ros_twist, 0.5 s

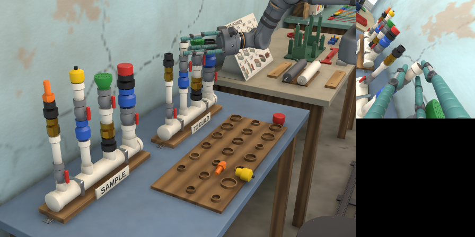R 673 257 1099, 71 71 -4, 2 4 100, 45. Base. Camera -55 1526 1504, 46 -78 -43, -86 -51 0

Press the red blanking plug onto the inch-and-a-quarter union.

twist: {linear: {x: -0.025, y: -0.026, z: 0.000}, angular: {x: -0.01, y: 0.02, z: 0.01}}
gripper: {position: 0.045}
cmd_vel: {linear: {x: 0.000, y: 0.000}, angular: {z: 0.000}}
